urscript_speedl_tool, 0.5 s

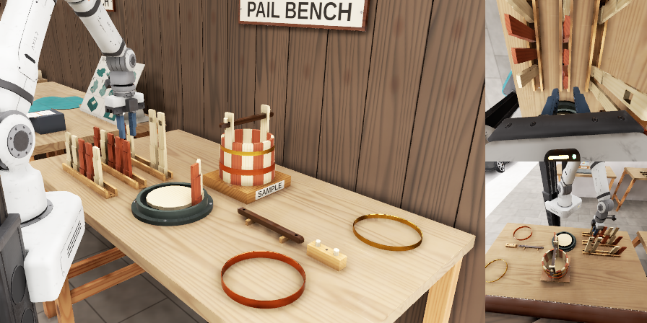R -353 383 1278, 1 100 0, 65 0 76, 28. Base. Camera 547, 0 35 94, 100 -1 0

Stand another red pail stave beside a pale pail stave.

speedl(in_tool([0.019, -0.002, 0.003, 0.00, -0.01, 0.14]), a=5)
rq_move(190)
set_base([0.000, 0.000, 0.000])
